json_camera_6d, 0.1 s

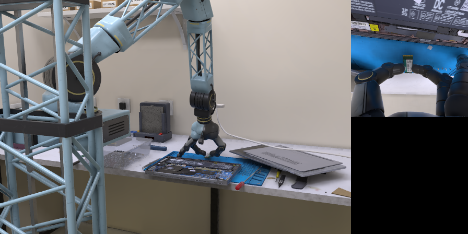R 137 162 1587, 11 84 53, -95 -7 31, 14, tips 0 -23 158, 30 116 164, 0 14 160, -30 100 173. Camera 458, -1 -98 -17
{"arm": {"position": [0.137, 0.162, 1.587], "rotation": [-0.297, 0.538, -0.789, -0.949, -0.072, 0.308], "gripper": 0.014, "thumb": [0.000, -0.023, 0.158], "index": [0.030, 0.116, 0.164], "middle": [0.000, 0.014, 0.160], "ring": [-0.030, 0.100, 0.173]}}

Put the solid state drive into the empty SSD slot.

{"arm": {"position": [0.119, 0.150, 1.573], "rotation": [-0.348, 0.524, -0.777, -0.929, -0.082, 0.361], "gripper": 0.000, "thumb": [0.000, -0.019, 0.156], "index": [0.030, 0.109, 0.169], "middle": [0.000, 0.010, 0.158], "ring": [-0.030, 0.105, 0.171]}}
